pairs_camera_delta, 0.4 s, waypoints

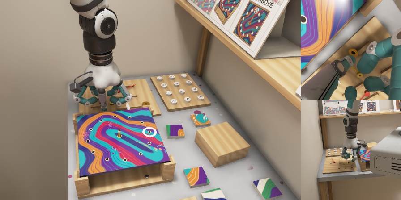R -134 19 744, -5 81 59, -10 -59 80, 20, tips 0 0 147, 26 -8 108, 16 22 108, -16 22 108, -26 -8 108. Base. Camera 510, 5 -80 -59

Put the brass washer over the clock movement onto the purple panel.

position x=-4 y=+14 z=+12 rotation rx=-0.1 ry=+0.3 rz=+0.2 grip=+1 thumb thumb_x=+0 thumb_y=-1 thumb_z=+0 index index_x=+0 index_y=+0 index_z=+1 middle middle_x=+0 middle_y=-1 middle_z=+0 ring ring_x=+0 ring_y=+0 ring_z=+1 little little_x=+0 little_y=+0 little_z=+0 | base forward=+0 left=+0 turn_left=+0.0
